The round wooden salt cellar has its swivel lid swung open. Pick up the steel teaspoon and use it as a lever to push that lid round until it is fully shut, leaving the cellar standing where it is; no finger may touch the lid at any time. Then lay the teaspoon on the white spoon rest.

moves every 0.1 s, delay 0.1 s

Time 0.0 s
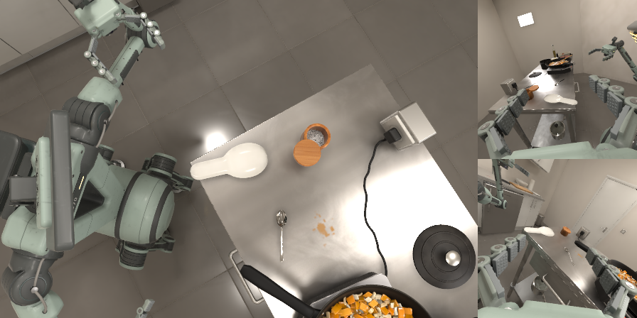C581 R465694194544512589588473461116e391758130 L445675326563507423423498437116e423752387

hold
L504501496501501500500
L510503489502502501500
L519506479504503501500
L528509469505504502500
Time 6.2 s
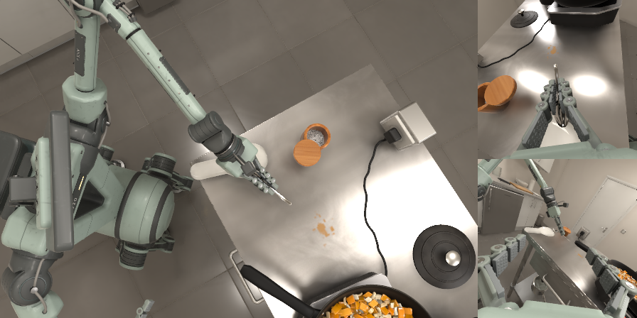C581 R465694194543512589588473461116e391758130 L517720268565564459448499415005e425648351

L492497531501476501500e487498505
L491497533501473500500e493502508
L492498531502475500500e501506509
L494498525502479501500e506506507
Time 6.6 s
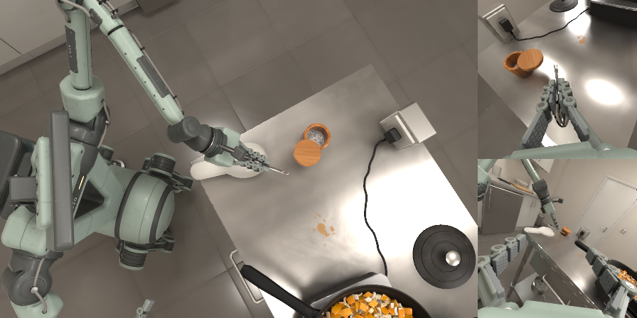C581 R465694194544512589588473461116e391758130 L513719281575565486482499402005e421649355

L495499518501485501500e506504504
L497499512501490500500e504502502
L499499507501495500500
L500500502
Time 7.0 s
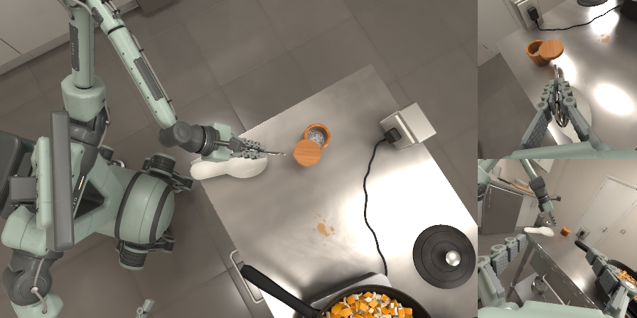C581 R465694194544512589588473461116e391758130 L511718287576565499499500400005e423650356

hold
hold
L505500500e506503501
L509500500e511506503
L511501500e513507503
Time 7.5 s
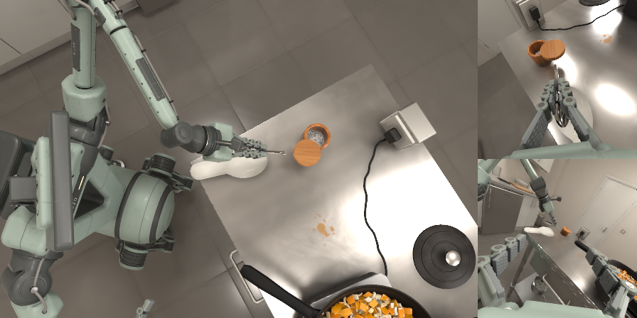C581 R465694194544512589588473461116e391758130 L513718287576566499499500400005e425651357

L511500499500499500500e513507501
L511500494500497500500e516505495
L510500490500495500500e520502489
L511499488500493500500e522501484
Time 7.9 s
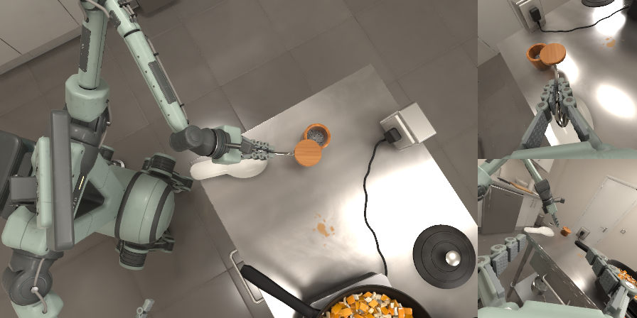C581 R465694194544512589588473461116e391758130 L518719285575566503503500400005e433653355

L512499488499492499500e523501481
L513500489499492499500e523502481
L514500490500492500500e523504481
L515500491500491500500e524507481
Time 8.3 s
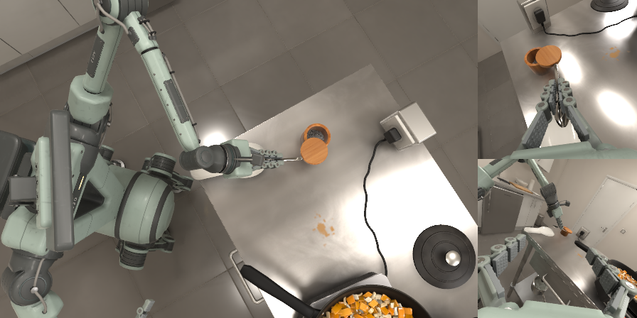C581 R465694194544512589588473461116e391758130 L524718280574566512516500401005e443654346

L516500493500491500500e524510483
L517500495500491499500e526514487
L518500498500490499500e528519490
L518500500500490500500e527522491
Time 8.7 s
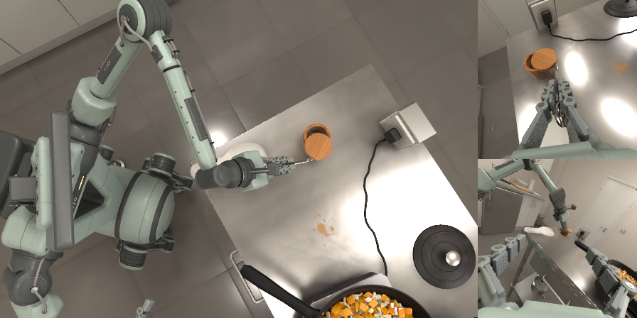C581 R465694194544512589588473461116e391758130 L531718278572565524531500405005e455660340

L517500502500490500500e525523492
L515500505500490499500e521521493
L512500506500491499500e516517495
L508500505500493499500e511513496
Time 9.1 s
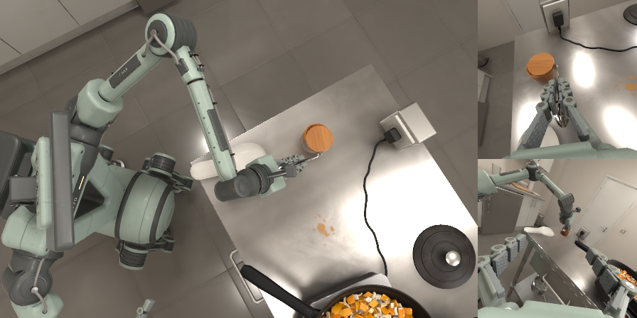C581 R465694194544512589588473461116e391758130 L538718280567566534545500411005e464669337

L505500504500495500500e507509498
L503500503
L501500501
hold
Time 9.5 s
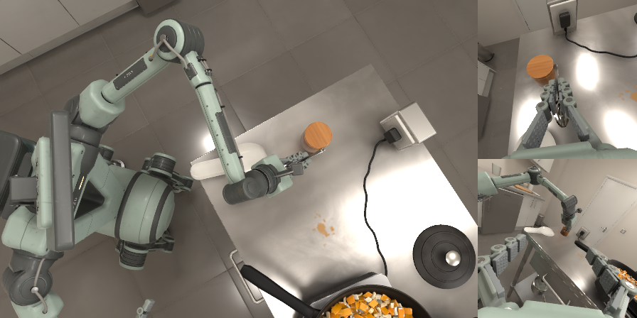C581 R465694194544512589588473461116e391758130 L539718281566566537549500413005e466672337

hold
hold
hold
L497500493500504500500
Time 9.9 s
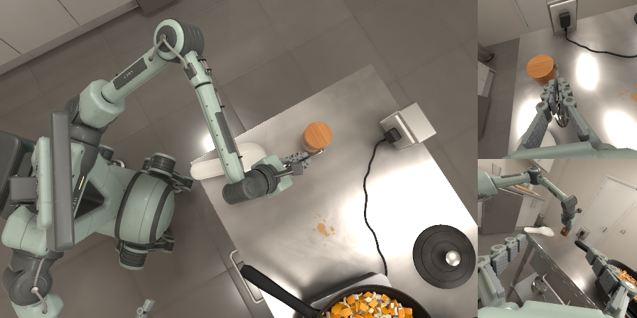C581 R465694194544512589588473461116e391758130 L539718281566566537549500413005e466672337

L492500488500508499500
L481501491500509498500
L470502498501508498500e492499518
L458505504501508497500e489500523
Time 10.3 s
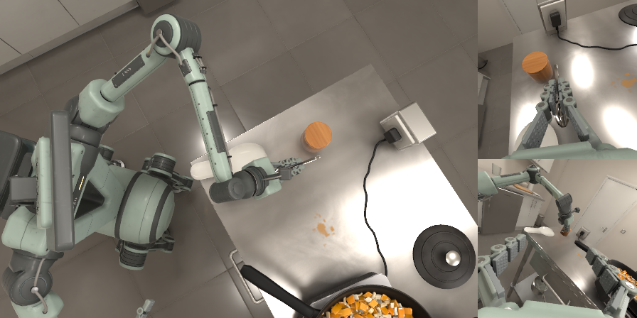C581 R465694194544512589588473461116e391758130 L531719277572563529537499407005e464671341

L450508508502508496500e487499525
L450510509502507496500e488500522
L456512507501506497500e491501516
L467516505501505498500
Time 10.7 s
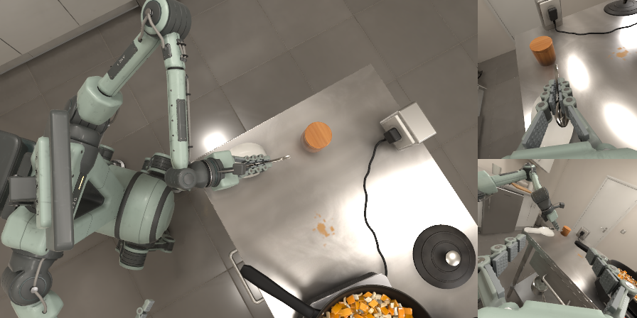C581 R465694194543512589588473461116e391758130 L510723280579557521526499403005e458671351

L477519504501503499500
L488518502501501500500
L496515501
L499509500
